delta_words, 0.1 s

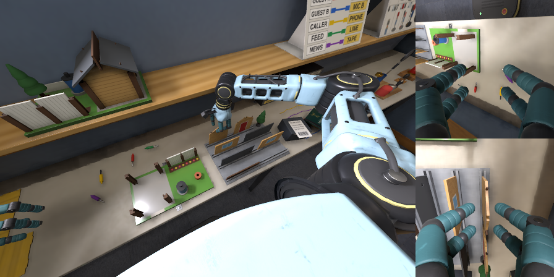R 54 493 426, -4 100 8, -44 -9 89, 26, tips 19 -21 131, 19 21 131, -19 21 131, -19 -21 131. L -455 410 29, 45 87 22, -78 50 -38, 49, tips 19 33 131, 19 -33 131, -19 -33 131, -19 33 131. Base. Head -26 54. Camera 1412, 0 81 58, 100 0 0

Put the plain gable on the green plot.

R left 1 down 9 close 7t500504500i500496500m500495500r500504500 L right 0 open 1t500500500i500500500r500500500 B500500500
